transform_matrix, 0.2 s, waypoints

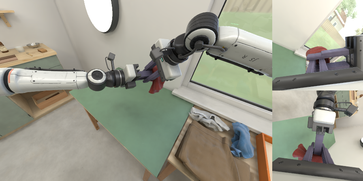R 533 -40 383, 50 40 -77, 75 25 62, 29. L 546 -92 387, 44 -88 -17, -50 -40 77, 10. Base. Head 0 41. Camera 154 0 630, 75 0 -66, 0 -100 0
right matrix: -0.438 0.747 0.500 0.533 0.882 0.250 0.400 -0.040 0.173 0.616 -0.768 0.383; gripper: 0.029
left matrix: 0.749 -0.499 0.437 0.546 0.249 -0.399 -0.883 -0.092 0.614 0.769 -0.174 0.387; gripper: 0.010
base: 0.000 0.000 0.000
head: 0.001 0.720

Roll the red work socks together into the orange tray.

right matrix: -0.434 0.749 0.501 0.513 0.885 0.248 0.395 -0.053 0.172 0.615 -0.770 0.408; gripper: 0.114
left matrix: 0.750 -0.496 0.436 0.546 0.250 -0.398 -0.883 -0.091 0.612 0.772 -0.174 0.387
base: -0.001 0.000 0.000
